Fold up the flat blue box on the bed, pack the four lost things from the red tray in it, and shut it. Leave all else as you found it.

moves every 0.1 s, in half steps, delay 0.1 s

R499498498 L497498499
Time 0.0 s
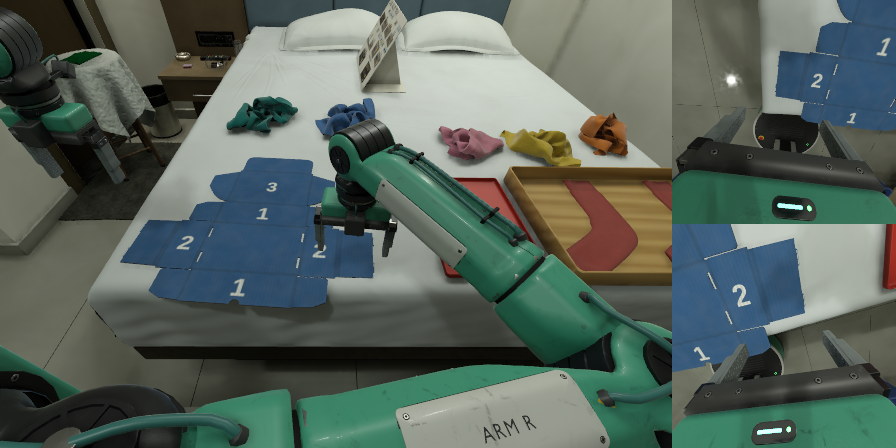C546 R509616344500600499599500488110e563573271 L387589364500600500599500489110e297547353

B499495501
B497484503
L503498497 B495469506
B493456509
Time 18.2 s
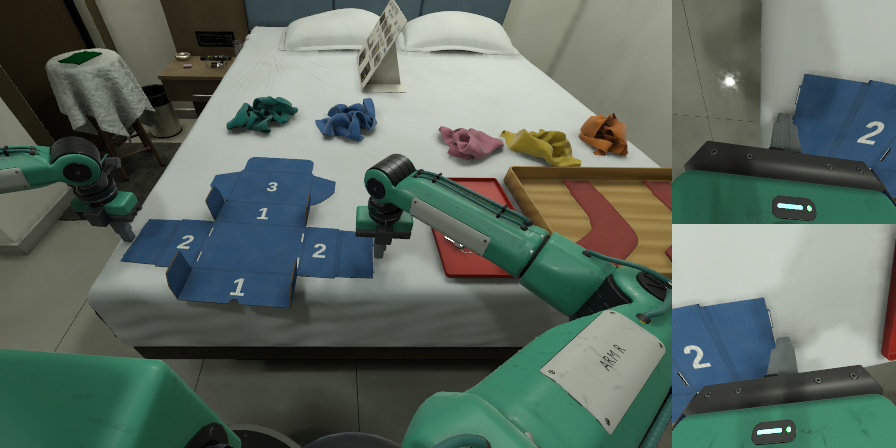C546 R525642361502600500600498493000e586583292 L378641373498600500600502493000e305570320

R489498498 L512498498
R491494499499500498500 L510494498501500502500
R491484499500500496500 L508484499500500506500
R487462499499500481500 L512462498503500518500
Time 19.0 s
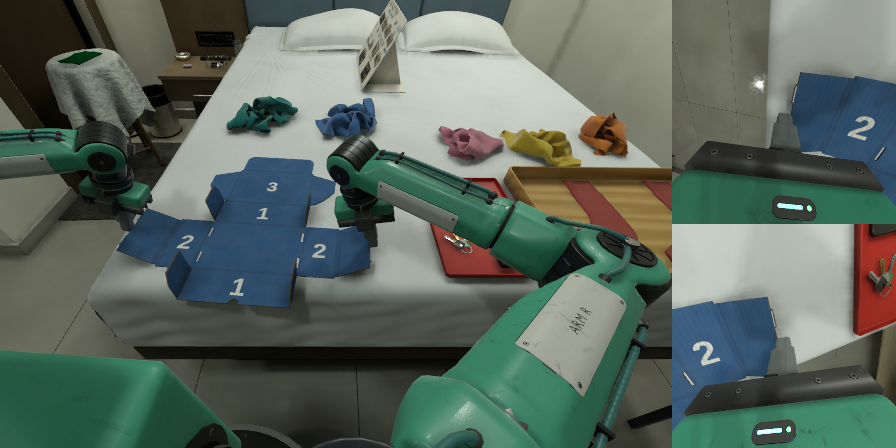C546 R520629361534594497594466493000e576575309 L384628372466594502594534493000e319563333

R454464503499498468500e436436574 L544466496504500533500e585446553
R502498499501500504500e504450500 L497500499500502496500e497476497
R552538497504500544500e578488418 L449538502497502454500e402518435
R558574495506498564500e597526385 L443574503496500433500e373564405
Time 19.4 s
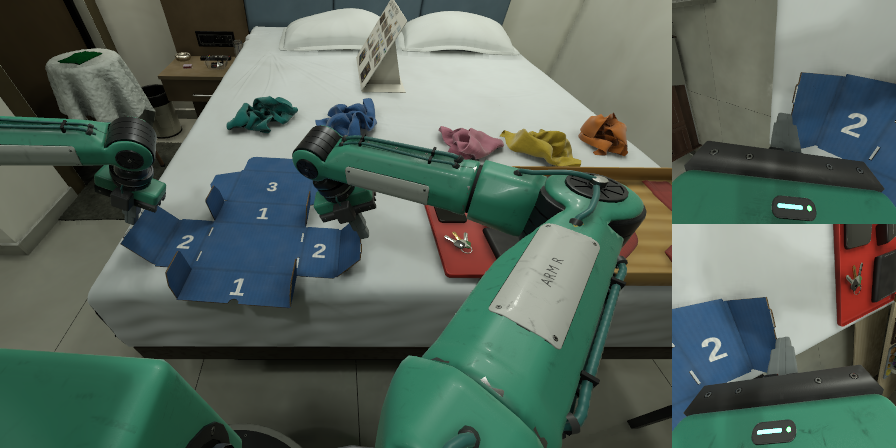C546 R521628361533594497594467493000e577566309 L383628372467594502594533493000e319558332

R541590495506498566500e575540394 L460586503496500435500
R521560498505500541500e538528438 L479560502497500460500
R506518500e510512481 L494518500
R500500500501500502500 L500500500501500497500
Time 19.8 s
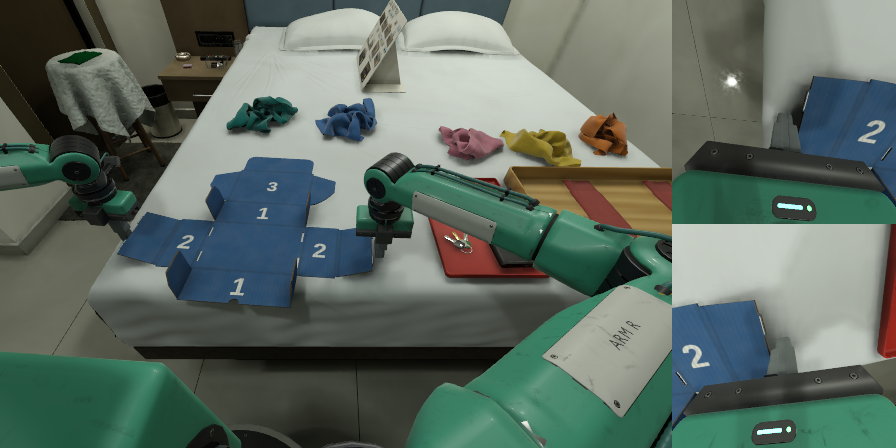C546 R526641361502600500600498493000e587571294 L378640373498600500600502493000e305568320

L499500498
hold
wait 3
R499500498
hold
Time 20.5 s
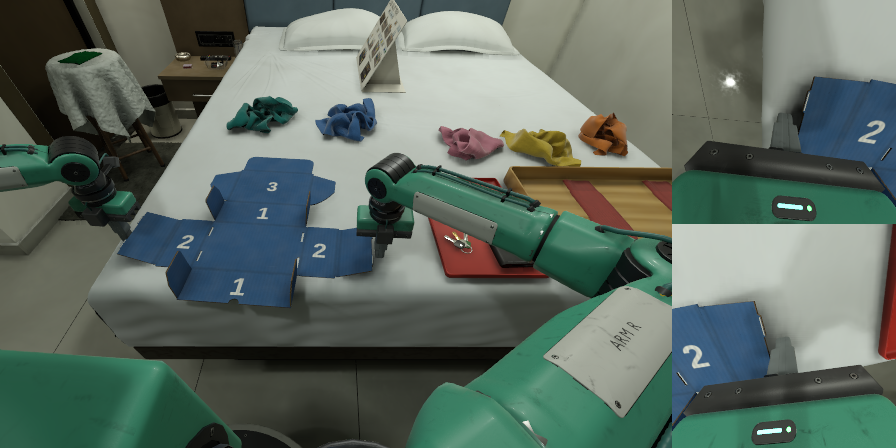C546 R526641361502600500600498493000e587572294 L378640373498600501600502493000e305568320

hold
hold
R491498499501500502500 L507496497499500498500
R483494500500500504500 L516494498499500496500
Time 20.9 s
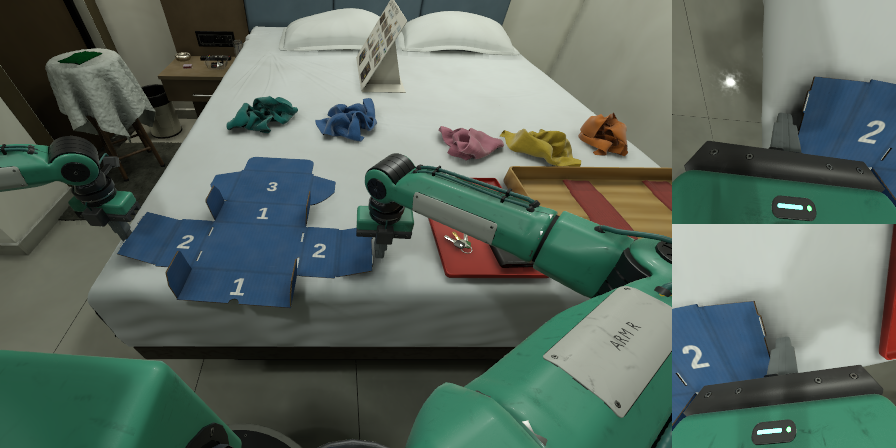C546 R526641361502600500600498493000e587572294 L378640372499600500600501493000e305568320

R483478500 L516480498
R483460500 L516462496
R474448499 L524448495
R464442501 L535444495
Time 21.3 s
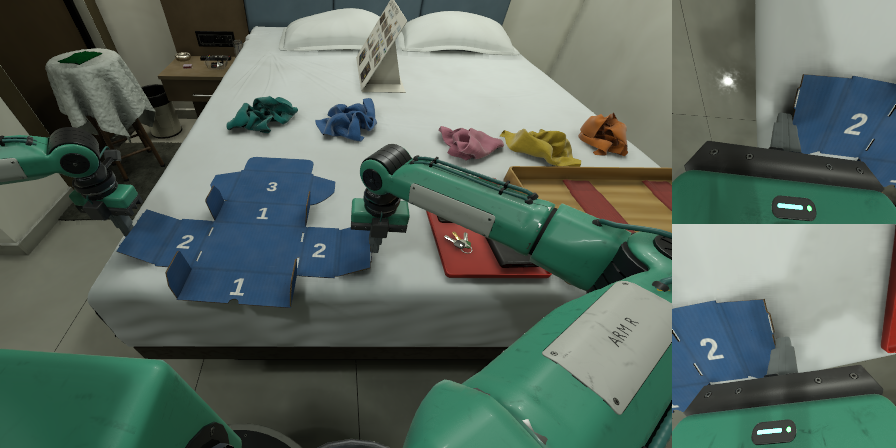C546 R521634361500600500600500493000e586570296 L382633372500600500600500493000e306566322

R451440502501500502500 L549440494501500497500
R439442502502500506500e474482538 L562440493500500496500
R424444504501500508500e468482545 L574444493499500492500
R416448505501500508500e465482548 L583450492499500492500
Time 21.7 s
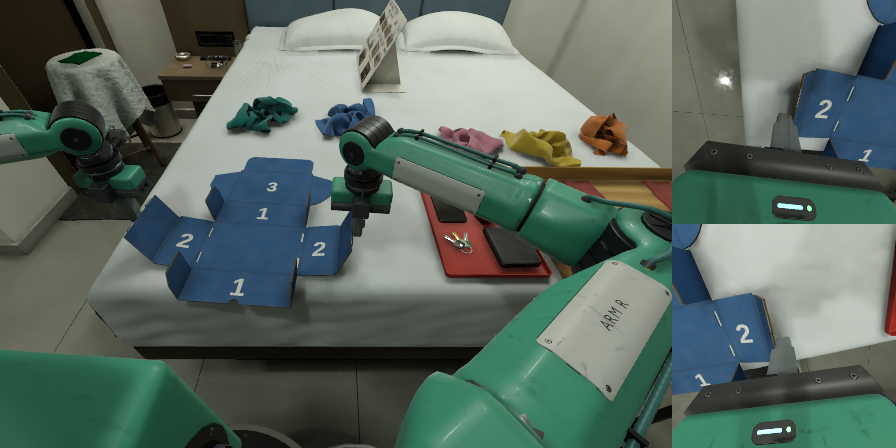C546 R508621362497600500600503493000e581566304 L396620371503600500600497493000e313562328

R415460503501500508500 L583460492499500492500
R415470503499500509500 L583470492498500490500e551494538
R418484504499500509500 L580484491499500492500e552494534
R422496504500500506500 L576498492500500494500e549502533
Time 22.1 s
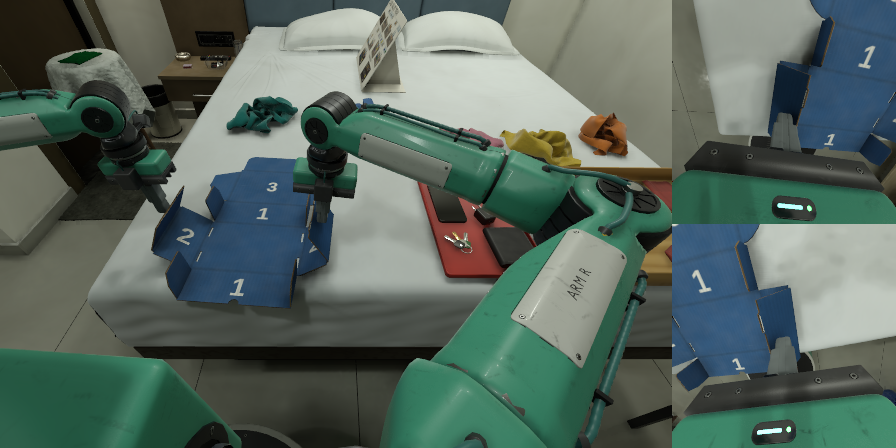C546 R490615364491600500599509492000e572564314 L414614370509600499599491493000e324560336

R435508504502500506500 L565508492500502494500e544510526
R451518502 L549516494
R480534499500500500500 L520534497500500500500
R507548497500500494500 L491548499500500506500
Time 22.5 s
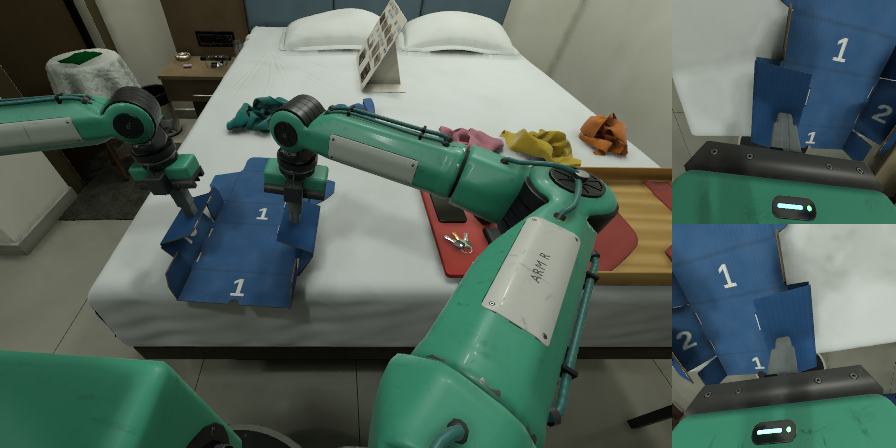C546 R479619364490599501599511492000e566567320 L424618369511599499599489493000e331562340

R525558497499500487500 L474556499502500512500
R529558497499500485500 L468558501502500516500
R529556497499500487500 L470556501501500515500
R526550496498500490500 L475550501502500510500
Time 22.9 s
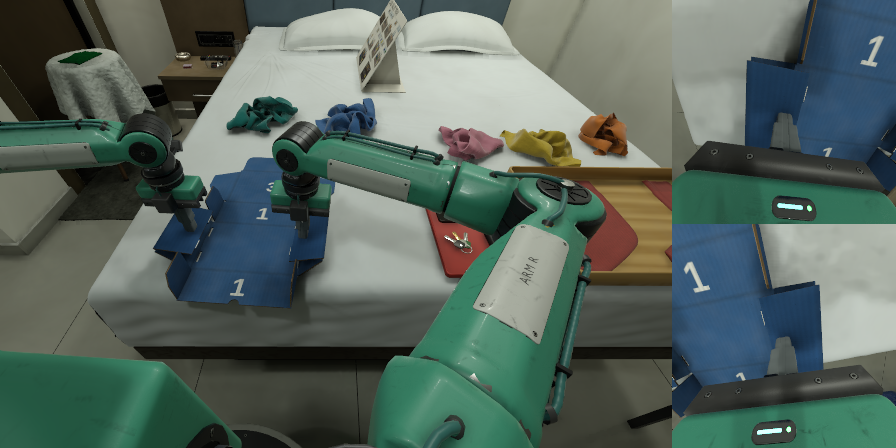C546 R485632364499600500600501492000e566571319 L418630370500600500600500493000e331566340

R516532498500500494500 L483532500
R506508498 L493508498
R497472499 L501472497e501480502
R493440498e498470505 L506440498
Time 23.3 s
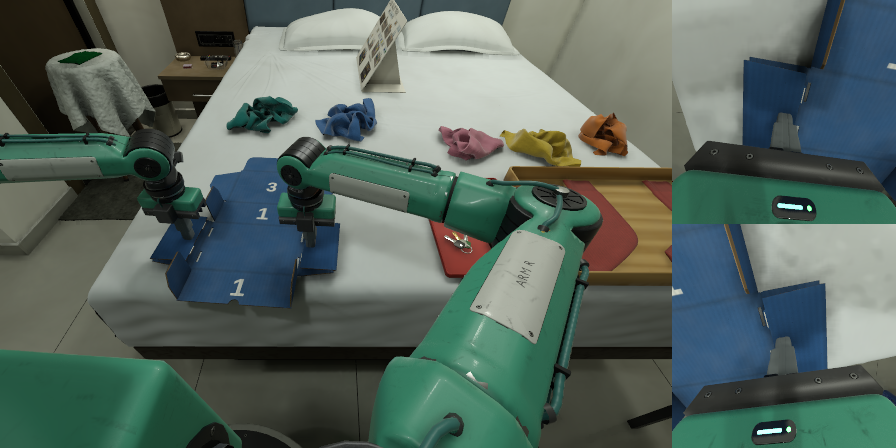C546 R487634364502600500600498493000e567572319 L416632370498600501600502493000e331566340

R489420498e495462508 L509422496
R484414498e488458513 L514416497
R487414499 L512414498
R489418494500496500500 L513418499500504500510
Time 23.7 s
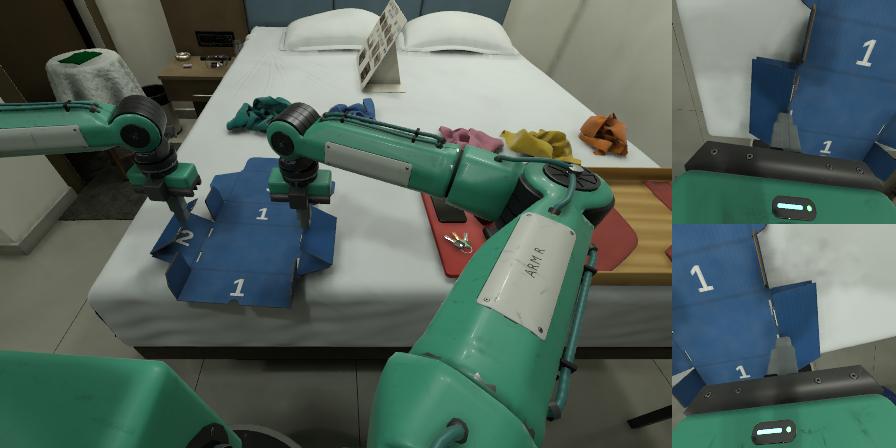C546 R485616364502600500600498493000e565562321 L419614370499600501600501492000e332557340

R491456465500474500500 L524458495500526500500
R493494436498452501500 L536498493498548501516
R495512425498442501500 L542516492498558501500
R493514421500438500500 L543518494500560500510
